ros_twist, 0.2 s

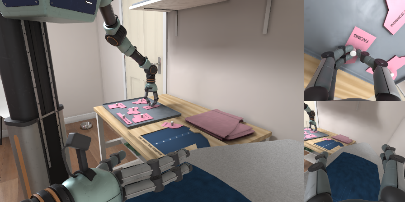R 427 -308 255, 42 90 -7, 87 -39 29, 126, tips 0 -75 146, 12 74 147, -12 74 147. L 177 662 29, 0 0 -100, -98 21 0, 5, tips 0 12 146, 12 -10 146, -12 -11 147. Base. Camera 516 -601 457, -24 92 -30, 97 25 -1

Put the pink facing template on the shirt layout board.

right_twist: {linear: {x: 0.000, y: 0.000, z: 0.000}, angular: {x: 0.00, y: 0.00, z: 0.00}}
right_gripper: {position: 0.126}
right_thumb: {thumb_x: 0.000, thumb_y: 0.000, thumb_z: 0.000}
right_index: {index_x: 0.000, index_y: 0.000, index_z: 0.000}
right_middle: {middle_x: 0.000, middle_y: 0.000, middle_z: 0.000}
left_twist: {linear: {x: -0.003, y: -0.001, z: 0.020}, angular: {x: 0.00, y: 0.00, z: 0.00}}
left_gripper: {position: 0.000}
left_thumb: {thumb_x: 0.000, thumb_y: 0.000, thumb_z: 0.000}
left_index: {index_x: 0.000, index_y: 0.000, index_z: 0.000}
left_middle: {middle_x: 0.000, middle_y: 0.000, middle_z: 0.000}
cmd_vel: {linear: {x: 0.000, y: 0.000}, angular: {z: 0.00}}
